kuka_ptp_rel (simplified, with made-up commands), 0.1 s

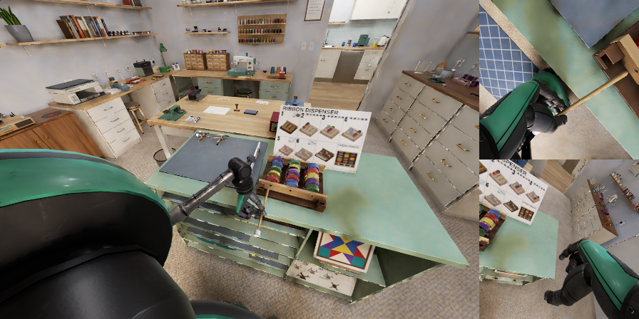R joints -22 130 34 111 98 -53 49, 518 -236 389, -1 0 -100, 100 1 -1, 46, tips 15 5 124, 15 89 126, 7 44 74, -10 40 66, -22 39 60. L joints 5 29 -10 110 45 -101 128, 411 188 51, 15 -76 -63, 23 -60 77, 4, tips 15 -37 125, 24 -55 126, 6 -56 126, -10 -41 60, -21 -40 55. Torso joints 375. Base. Head 36 38. Camera 106 51 595, 61 46 -64, 59 -81 -2

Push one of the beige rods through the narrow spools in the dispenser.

R: PTP_REL {A1 0.09, A2 -0.06, A3 -0.03, A4 0.09, A5 -0.03, A6 -0.03, A7 0.02}
R: GRIP(47.1)
L: PTP_REL {A1 -0.06, A2 -0.01, A3 0.04, A4 0.08, A5 -0.02, A6 -0.02, A7 0.01}
L: GRIP(0.0)
